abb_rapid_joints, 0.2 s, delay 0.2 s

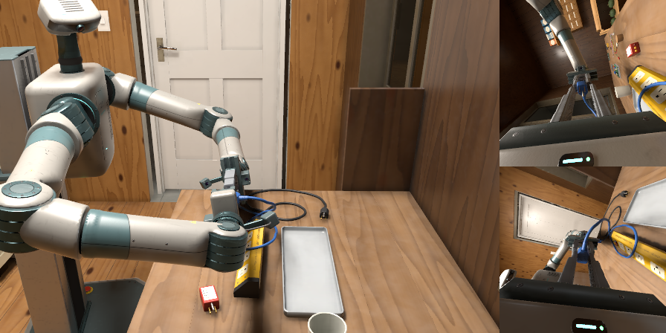R joints 113 90 -123 88 -9 84 -17, 465 -469 191, 13 98 -18, 11 -19 -97, 26. L joints 71 -6 -94 83 -135 -16 -71, 470 -426 181, -13 -97 18, 12 -20 -97, 38. Torso joints 592. Camera 391 -1361 666, 12 91 -40, 99 -13 -1
T_ROB_R: MoveAbsJ [112.9,90.4,-122.9,87.5,-9.4,83.7,-17.1], vmax, fine, tool0;
T_ROB_R: g_MoveTo 25.8;
T_ROB_L: MoveAbsJ [71.5,-5.7,-93.8,83.2,-135.5,-16.3,-70.9], vmax, fine, tool0;
T_ROB_L: g_MoveTo 37.9;
Set_torso [591.8];

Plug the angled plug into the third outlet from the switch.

T_ROB_R: MoveAbsJ [114.8,89.4,-120.5,87.9,-14.7,81.9,-14.8], vmax, fine, tool0;
T_ROB_R: g_MoveTo 0.0;
T_ROB_L: MoveAbsJ [68.3,-0.1,-87.8,92.6,-131.3,-1.4,-71.0], vmax, fine, tool0;
